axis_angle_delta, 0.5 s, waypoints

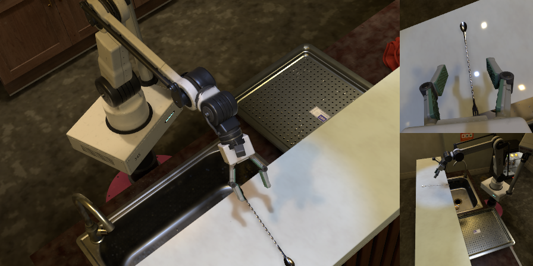R 774 -274 634, 53 -32 -78, -52 -86 0, 69. Camera 1257 -974 1941, -43 47 -77, 84 53 -14

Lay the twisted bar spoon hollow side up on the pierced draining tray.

position: 2.8 -1.4 -9.1; gripper: 2.8
